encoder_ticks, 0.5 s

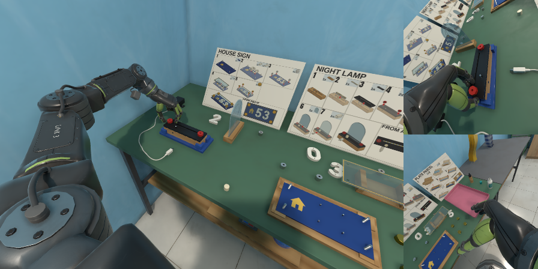R joints 77 115 -36 138 -82 75 -65, 323 -363 1107, 55 52 -65, 47 -84 -27, 96, tips 15 -12 123, 21 106 124, 4 106 125, -13 107 122, -28 104 102. L joints 82 72 -88 51 128 -73 -78, 481 550 848, 1 0 -100, -65 76 0, 36, tips 15 -21 124, 24 -72 126, 6 -72 125, -10 -40 62, -22 -39 58. Torso joints 330. Base. Head 39 41. Camera 86 53 1306, 58 47 -66, 63 -78 0
2929,3353,1634,3619,1111,2907,1308,96,15,-12,123,21,106,124,4,106,125,-13,107,122,-28,104,102,2981,2863,1051,2623,3499,1213,1164,36,15,-21,124,24,-72,126,6,-72,125,-10,-40,62,-22,-39,58,330,0,0,2048,2490,2518

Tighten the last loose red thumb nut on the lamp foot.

2929,3352,1634,3619,1111,2907,1308,96,15,-12,123,21,106,124,4,106,125,-13,107,122,-28,104,102,2992,3013,1020,2970,3159,1524,1906,36,15,-21,124,24,-72,126,6,-72,125,-10,-40,66,-21,-39,59,330,0,0,2048,2489,2518
